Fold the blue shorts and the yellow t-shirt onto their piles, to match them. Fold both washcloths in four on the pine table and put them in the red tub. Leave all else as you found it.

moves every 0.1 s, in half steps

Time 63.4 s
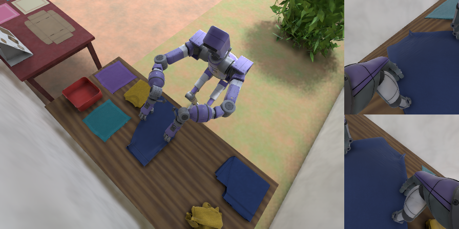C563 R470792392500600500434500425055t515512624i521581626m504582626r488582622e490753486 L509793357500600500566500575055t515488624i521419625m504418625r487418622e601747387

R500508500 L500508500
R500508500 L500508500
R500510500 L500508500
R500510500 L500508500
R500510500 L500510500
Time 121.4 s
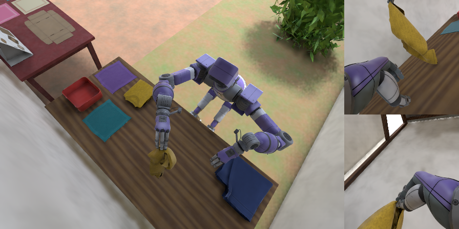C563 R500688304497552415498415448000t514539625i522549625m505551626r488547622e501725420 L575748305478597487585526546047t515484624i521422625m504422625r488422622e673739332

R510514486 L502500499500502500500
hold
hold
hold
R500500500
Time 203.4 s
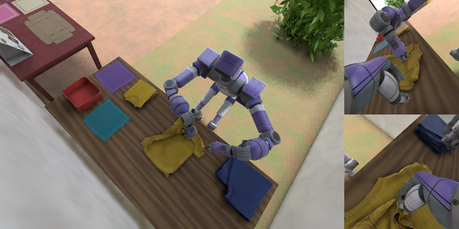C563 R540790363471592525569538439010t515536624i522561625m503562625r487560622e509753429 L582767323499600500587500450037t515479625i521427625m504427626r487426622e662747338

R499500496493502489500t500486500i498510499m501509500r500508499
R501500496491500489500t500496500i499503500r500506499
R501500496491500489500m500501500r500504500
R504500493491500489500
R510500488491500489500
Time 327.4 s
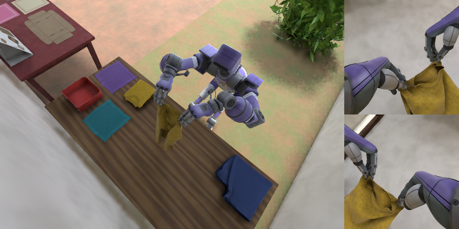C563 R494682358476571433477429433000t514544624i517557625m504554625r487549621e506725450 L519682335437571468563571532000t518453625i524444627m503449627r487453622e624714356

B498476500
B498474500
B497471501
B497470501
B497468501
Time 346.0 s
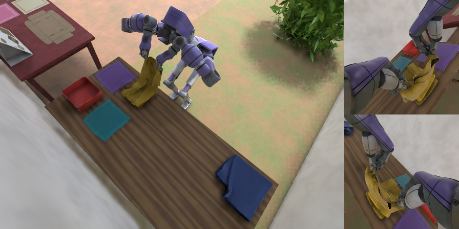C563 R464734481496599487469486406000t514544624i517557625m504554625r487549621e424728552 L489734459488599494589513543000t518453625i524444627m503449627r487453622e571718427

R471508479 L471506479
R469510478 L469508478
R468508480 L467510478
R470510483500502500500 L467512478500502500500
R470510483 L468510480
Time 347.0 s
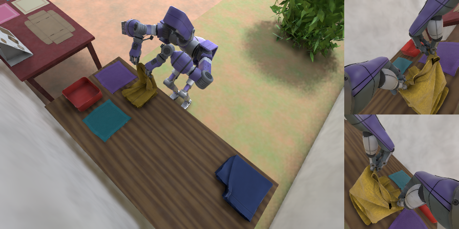C563 R447741471497599490465489407000t514544624i517557625m504554625r487549621e422735553 L471741448491599496591510540000t518453625i525444627m503449627r487453622e561723426

R472518488502504499500 L470518483501504498500
R473520486504504499500 L470520481501504496500
R474520484504504499500 L470520481501504496500
R474520482504502499500 L470520483501504496500
R474520482504502499500 L472520481501502496500
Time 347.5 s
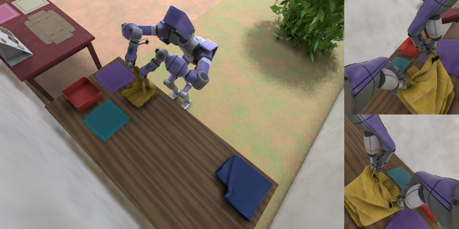C563 R440746467498600494462493408000t514544624i517557625m504554625r487549621e422737552 L463746444494600498593506537000t518453625i525444627m503449627r487453622e555726427

R476522482504504499500 L472520481501502496500
R476522482505504497500 L473522479502504494500
R476522482505504497500 L473524479502504494500
R477524481504504499500 L475524478501502496500
R479524479504502499500 L477524479501502496500
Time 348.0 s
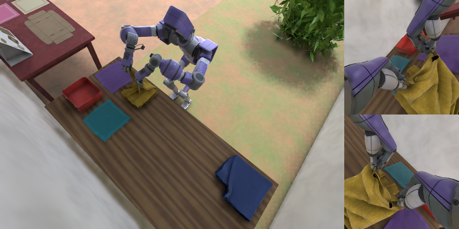C563 R434753462500600499459499409000t514544624i517557625m504554625r487549621e423740549 L456753438499600499594501534000t518453625i525444627m503449627r487453622e549729428

R481524480505502497500 L480524477502502494500
R482526478505500497500 L480526477504500495500
R483528474505498497500e504502480 L482526476504498495500
R483528474505498497500 L485528475502498494500e486506504
R485526475505500497500 L484528476502500494500e484504506
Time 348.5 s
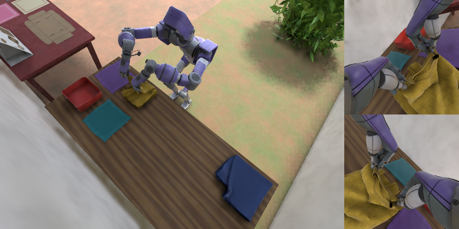C563 R429760456503600504459505409000t514544624i517557625m504554625r487549621e424741544 L452760431505600502594495534000t518453625i525444627m503449627r487453622e544732429

R487526473506500500500 L486526477502500494500e484508506
R487528473506498500500 L488530476502498494500e488508505
R490528472507496498500 L493528475502496494500e486506504
R492524471506496495500 L495524475502494494500
R495524467505494497500 L499524475502494492500
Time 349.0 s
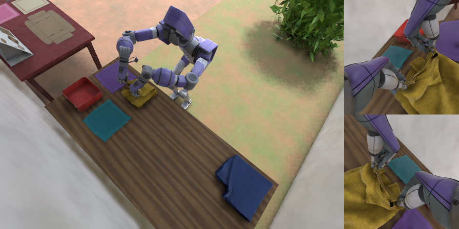C563 R426767448505599510462512408000t514544624i517557625m504554625r487549621e426743536 L449767425511599505592488537000t518453625i525444627m503449627r487453622e540734430

R497522468507494498500 L502522473502494492500
R498524466507494498500 L504524472502494492500
R498522464507494498500 L505524470502494492500
R498520464509492498500 L503520470502492492500
R499518466509492497500 L502518471503492490500
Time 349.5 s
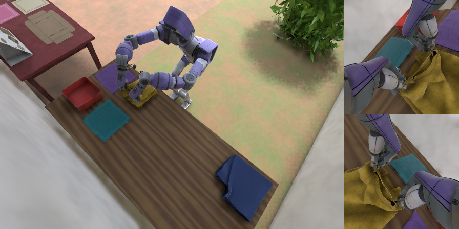C563 R426773439507598519469520407000t514544624i517557625m504554625r487549621e431743525 L451773417518598508588480543000t518453625i525444627m503449627r487453622e537736431

R500514471509494498500 L502514478505494491500
R499508481506496500500 L502508486
R501504490 L502504492501498498500
hold
hold
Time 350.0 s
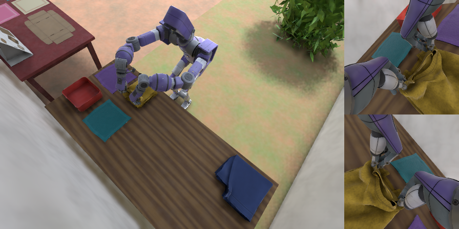C563 R426775436507597523471524407000t514544624i517557625m504554625r487549621e436742519 L451775415521597511586476544000t518453625i525444627m503449627r487453622e534736433

hold
R496504499502500499500 L497502497501500496500
R495508496507500496500 L495506494502500492500
R494510492512500495500 L492510493505500489500
R492512491514500496500 L492512491506500487500
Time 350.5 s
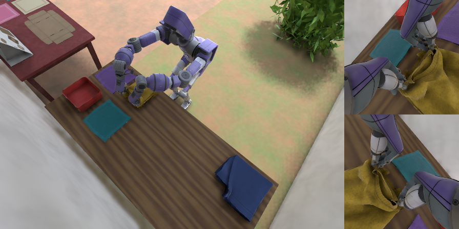C563 R425776435510595529472530409000t514544624i517557625m504554625r487549621e439741515 L450776413527595514585469543000t518453625i525444627m503449627r487453622e530736436

R493510494511500497500 L493510496505500489500
R497508497509500498500 L495506496502500492500
hold
hold
hold
R498500499
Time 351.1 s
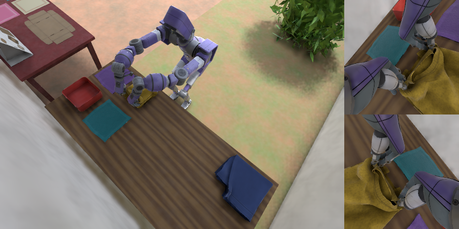C563 R424778434511593534472535411000t514544624i517557625m504554625r487549621e443739510 L450777413532594516583465543000t518453625i525444627m503449627r487453622e523735440

L500502500
hold
hold
hold
L500500500502500499500
Rt505529485i503482493m501491496r500502501 Lt501469484i495522491m502512493r500498500
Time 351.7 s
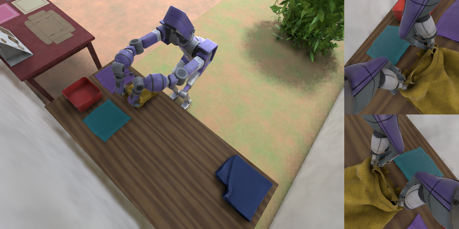C563 R424778434511594534472535411000t514544624i517557625m504554625r487549621e443739510 L450778413532593516583464543000t518453625i525444627m503449627r487453622e523735440

Rt503512493i503492496m501500498r500509501 Lt499488494i496509496m501501497r500492500
Rt501490499i503507499m500511500r500514501 L500498500t498511499i498493498m500489499r499482501
Rt499480501i500512500m500512500r500516500 Lt496521500i499491498m498485499r500480500
R500498500t499478501i500514501m500516501r501510499 Lt496525499i499487498m500485498
Rt499485501i500509501m500509501r500508499 Lt498520499m500487498r501492499
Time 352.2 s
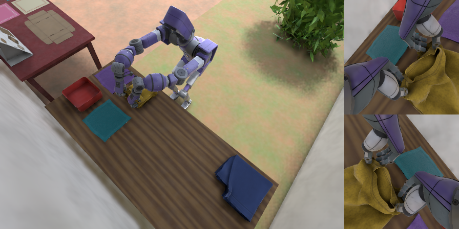C563 R424778434511594534472535411024t515528624i521568625m504566625r488566622e443739510 L450777413532593516583464542021t515470624i521434625m504434626r487433622e523735441

Rt500495500i500502500m500504500r500505500 Lt499508500i500496500m500495499
Lt500501501
Rt500501500 Lt500498501i500499501m500499501r500501500
Lt501492499i500501500m500501500r500503500
R500498500 Lt501488498i500505499m500503499r500504500
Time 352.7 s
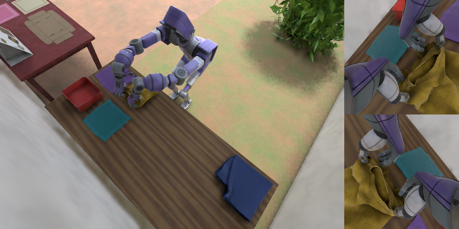C563 R424777434511594534472535411031t515524624i521570625m504570625r487571622e443739510 L450777413532593516583464542032t515476624i521429626m504429625r488431621e523735441

L502498499i500505499m500503499
R498498499 Lt500495500
R498498499 L500498500t499509502i500497501m500499501r500496500
R500496500502500501500 L500498500i500497501
R499496502 L500496500500502500500
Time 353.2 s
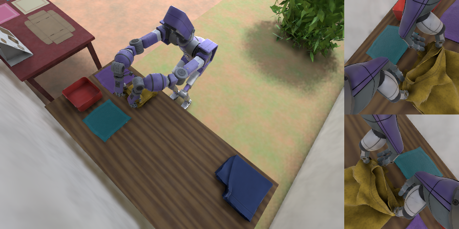C563 R424777434511593534472536411031t515524624i521570625m504570625r487571622e444738509 L450777413532593516583464542027t515473624i521431625m504430625r488431621e523735441

hold
hold
hold
hold
R497486497493500502500 L499486496498498506500
R493472496486500504500 L497472491494498513500
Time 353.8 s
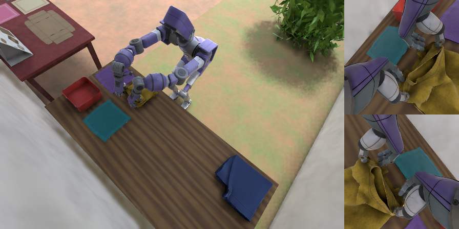C563 R423775434510594533472534410031t515524624i521570625m504570625r487571622e443738510 L450776412531594516584465542031t515476625i521431625m504430625r488429621e524735440

R492460498479500506500 L499458489490500518500
R491452502477500508500 L505452491489500522500
R491448510477500508500 L513448491489498522500
R490448518477500506500e464492552 L519448491490500520500e559484470
R490450526478500504500 L525450493490500520500e565486471
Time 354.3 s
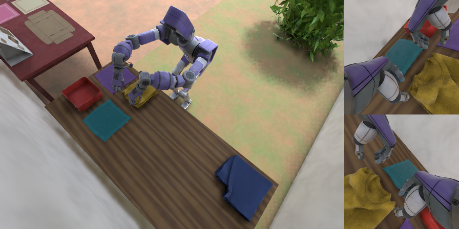C563 R421763435503599513471513405031t515524624i521570625m504570625r487571622e434737521 L451763409513599506588486545031t515476625i521431625m504430625r488429621e537731432

R489452530480500504500 L531452495490500520500e562492473
R492462527484500506500 L528462496494500515500e549494481
R494472521489500503500 L523474499497500512500
R497490512496498501500 L513490500
hold
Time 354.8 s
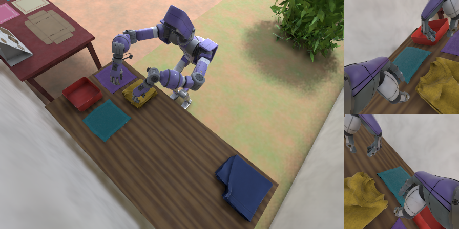C563 R419754441500600500471500404031t515524624i521570625m504570625r487571622e429737532 L457754408500600500589500546031t515476625i521431625m504430625r488429621e549730427

R500500500500500500500
hold
hold
Li500499500
Lt515493500i500490501m500495501r500499500
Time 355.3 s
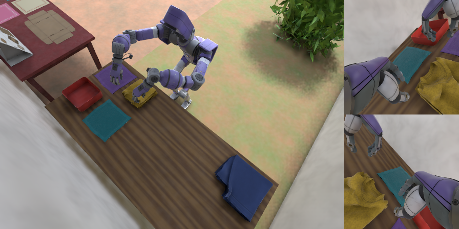C563 R419754441500600500471500404031t515524624i521570625m504570625r487571622e428737532 L457754408500600500589500546031t515476625i521430626m504430625r488429621e549730427

Lt540475492i502465497m500473504r499487502
Lt551455477i504440482m500442496r497461499
Lt537442461i505442474m500429479r496443488
Lt503440455i504462476m501451479r496447480
Lt493462469i502485487m501477484
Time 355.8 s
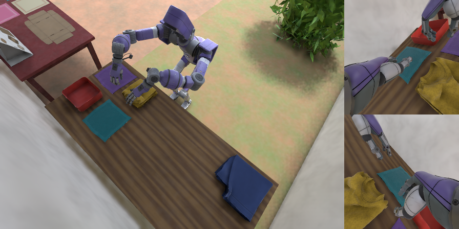C563 R419754441500600500471500404031t515524624i521570625m504570625r487571622e429737532 L457754408500600500589500546033t568407580i526361601m504355610r483368609e549730427

Lt486481486i501493493m500490491r499488491
Lt491495499m500493493r499491491
Rt500497500i500503500m500503500r500503500 L501502502t494497500
R497498503500502500500t500494500i500506500m500506500r500506500 L504506507499506504500
R492498506500504500500 L507512512498514508500r500498498
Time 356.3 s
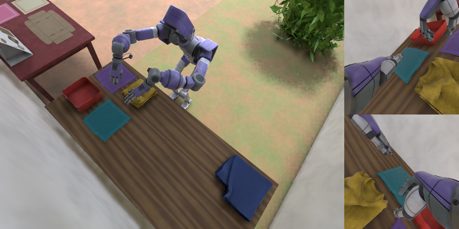C563 R418754441500600500470500405039t515520624i521574625m504574625r487575622e428737532 L457755409498600500590502543029t556396574i527356597m504347602r482356598e550731427

R489496507500506500500 L509522519497522512500t501500500
R485494508500508500500 L510528524498526514500t501500500
R485494510500508500500 L508530523497526516500
R482496511500508500500 L505530525497528516500t501500500
R482496511500508500500 L501532523497528516500
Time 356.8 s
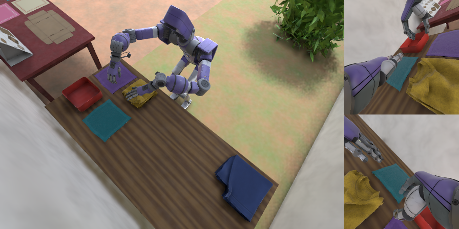C563 R414753444500600500463500407043t515518624i521576625m504576625r487576622e428736534 L459762416484599498597516519030t557397574i527356597m504347602r482355597e560740424

R483496509500508500500 L498532520497528516500t500501500
R480496511500510500500 L497536518497528516500t497499500
R478496510501510498500 L494536515498528514500t495498500e515532498
R478496510501508498500 L487536515500528513500t492497500
R478496510500508500500 L483538514502530513500t499499500
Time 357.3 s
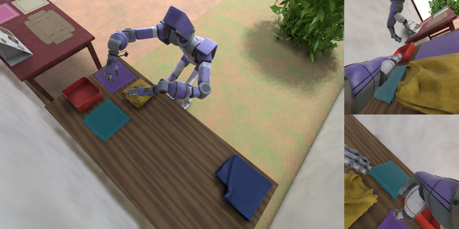C563 R408751447501600500455500410043t515518624i521576625m504576625r487576622e427736535 L456772420471596503595529492028t552395574i527356597m504347602r482355597e565750423

R478496510499508502500 L482536511502530513500t502501500
R476498510500508500500 L480538511505528512500
R474498509500508500500 L476540512505528512500
R472498509500508500500 L474542511503530511500
R470498510500510500500 L470544510502530513500
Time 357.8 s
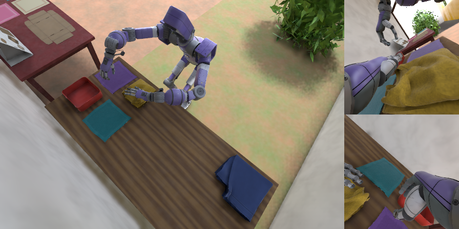C563 R401751449500600500449500414043t515518624i521576625m504576625r487576622e427735536 L449782424462591515586541468029t555396574i527356597m504347602r482355597e558761426

R472498509500508500500 L468542509502528513500
R477498508502506501500 L473534507503522509500
R484498506502504501500 L480522504502516507500
R493498502499502502500 L489510503
L498504501
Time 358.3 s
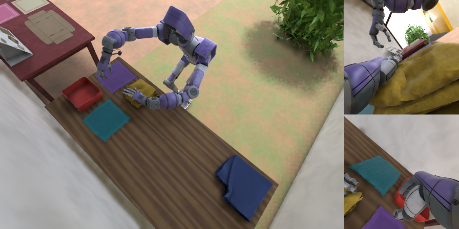C563 R397750451500600500445500417043t515518624i521576625m504576625r487576622e427734536 L444789426459588523577547456029t555396574i527356597m504347602r482355597e547767430

hold
hold
L500502500
L500506500
L500510500
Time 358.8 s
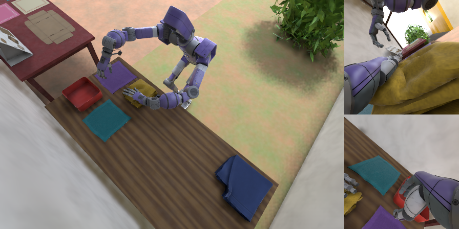C563 R397750451500600500445500417043t515518624i521576625m504576625r487576622e427734536 L444790426459588523577547457029t555396574i527356597m504347602r482355597e547768430

L500510500
L500510500
L500512500
L500512500
L500512500
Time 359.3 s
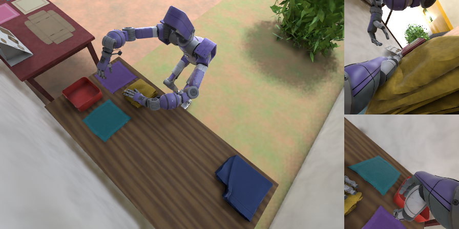C563 R397750451500600500445500417043t515518624i521576625m504576625r487576622e427734536 L444793426459588523577547457029t555396574i527356597m504347602r482355597e547769431

L501510498
L501510498
L500512500
L500512500e499498498
L500512500
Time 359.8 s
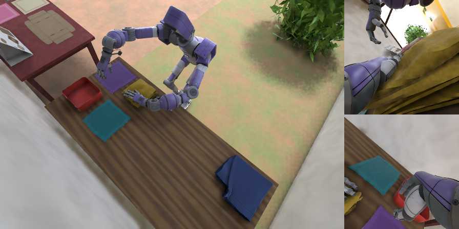C563 R397750451500600500445500417043t515518624i521576625m504576625r487576622e427734536 L444796426459588523577547457029t555396574i527356597m504347602r482355597e547770431

L500512500
L500512500
L500512500
L500512500
L500512500
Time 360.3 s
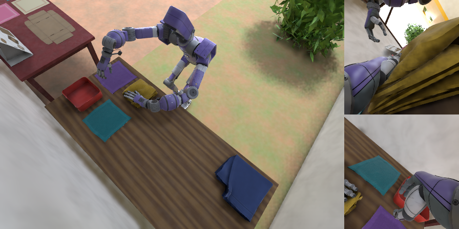C563 R397750451500600500445500417043t515518624i521576625m504576625r487576622e427734536 L444799426459588523577547457029t555396574i527356597m504347602r482355597e547771432

L500512500t501500500
L500512500
L500514500
hold
L500500500t501501501i500501501
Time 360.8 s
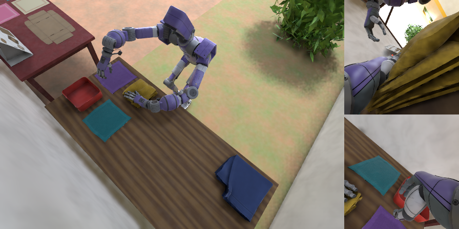C563 R397750451500600500445500417043t515518624i521576625m504576625r487576622e427734536 L444800426459588523577547457029t556396573i527356596m504346602r482355597e547772432

L498500499
hold
Lt499500501
hold
Lt498500501i499500500
Lt500501501
L500500500t500501501
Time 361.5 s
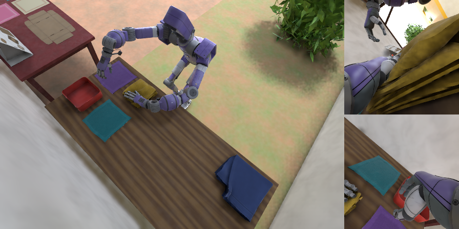C563 R397750451500600500445500417043t515518624i521576625m504576625r487576622e427734536 L444799426459588523577547457030t555396575i526356597m505346602r482355597e547772432

L500486500t500500501
L500468500499502498500
L501452502
L503448505t499499499i501500500
L507456506t496498499
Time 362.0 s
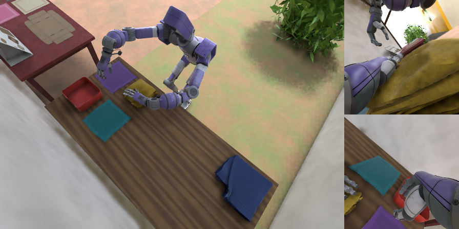C563 R397750451500600500445500417043t515518624i521576625m504576625r487576622e427734536 L444790426460589523577546456030t556397575i526356597m505347602r482355597e547768430

L513468514500504500500
L523478528t499500500
L534482539500506500500t502501500e543500488
L541488545502506501500t503501500e550502488
L543492546502506501500e550508492
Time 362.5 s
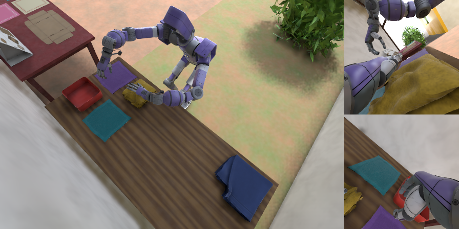C563 R397750451500600500445500417043t515518624i521576625m504576625r487576622e427734536 L451784434461589524575546453029t555396575i527356597m505347602r482355597e556767428

L539500545500506500500e543508494
L536506542500506500500e538508497
L533512543502506501500e534510499
L532516541502506499500
L524516532
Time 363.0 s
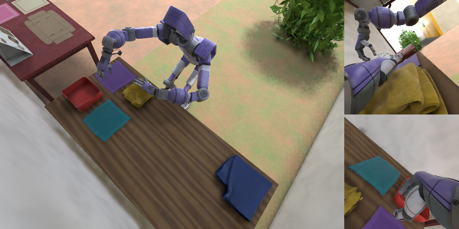C563 R397750451500600500445500417043t515518624i521576625m504576625r487576622e427734536 L461786446462589526573546449029t556396575i527356597m505347602r482355597e567769427

L515514521500504500500
L507506511
hold
hold
hold
L498504499
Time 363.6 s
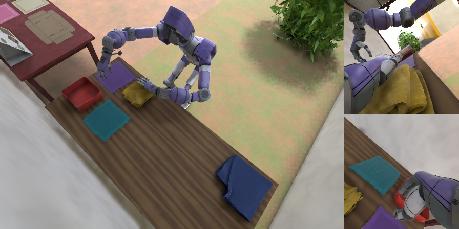C563 R397750451500600500445500417043t515518624i521576625m504576625r487576622e427734536 L463787449462589527572546448029t556396575i527356597m505347602r482355597e569770427

L498508499
L500512500
L500512500
L500510500
L500510500
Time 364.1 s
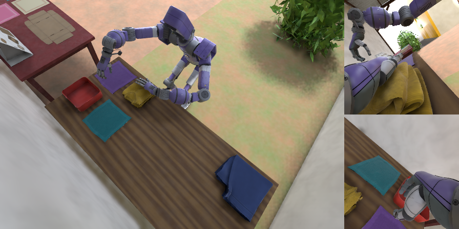C563 R397750451500600500445500417043t515518624i521576625m504576625r487576622e427734536 L463790449462589527572546448029t556396575i527356597m505347602r482355597e569772428

L500512500
L500512500
L499512502
L499512502
L500512500502500501500
